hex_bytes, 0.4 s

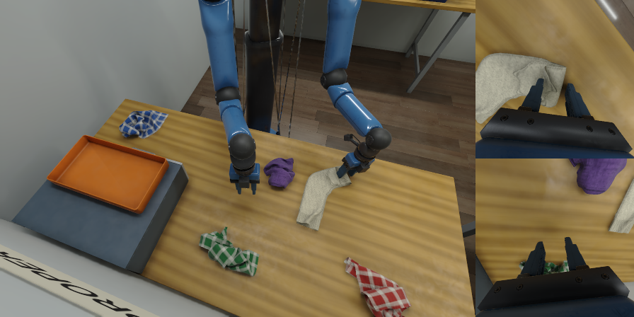R 2 757 352, 5 99 -13, 100 -6 -7, 40. L 412 863 467, -15 99 -3, 96 15 23, 44. Base. Camera 885, -3 84 54, 100 4 0

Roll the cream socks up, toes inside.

80080080080080080092F809807842800800800889800800800
